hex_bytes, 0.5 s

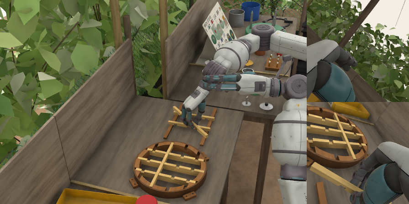R 129 1044 1381, -4 100 -4, -88 -5 -48, 7, tips 22 42 153, 34 70 154, 9 70 154. L 198 669 1137, -75 19 63, 66 29 69, 119, tips 21 13 152, 30 -130 154, 6 -130 154. Camera 1123, -3 55 83, 100 5 0

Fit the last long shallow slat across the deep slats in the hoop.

BCAC118477ED7D3C49FFF8008008008008008008008008008007FF800800800800000800800800800800800800800800
